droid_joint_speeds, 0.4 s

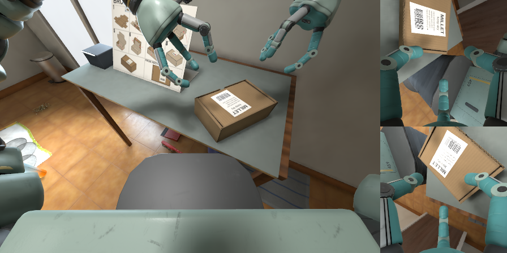R joints 120 46 -97 77 -86 133 -130, 447 -230 218, -32 48 -82, 46 -68 -58, 74, tips 0 -45 147, 39 23 146, -39 23 146. L joints 112 32 -82 102 -65 81 -58, 392 -17 223, -21 -66 -72, -22 -69 69, 74, tips 0 45 147, 39 -22 147, -39 -23 147. Torso joints 180. Base. Head 0 54. Camera 99 -1 386, 59 0 -81, 0 -100 0

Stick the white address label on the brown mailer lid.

[0.09, -0.05, -0.15, -0.22, -0.13, 0.23, -0.34, 0.48, 0.000, 0.000, 0.000, 0.000, 0.000, 0.000, 0.000, 0.000, 0.000, 0.00, 0.00, 0.00, 0.00, 0.00, 0.00, 0.00, 0.48, 0.000, 0.000, 0.000, 0.000, 0.000, 0.000, 0.000, 0.000, 0.000, 0.000, 0.000, 0.000, 0.000, 0.00, 0.00]
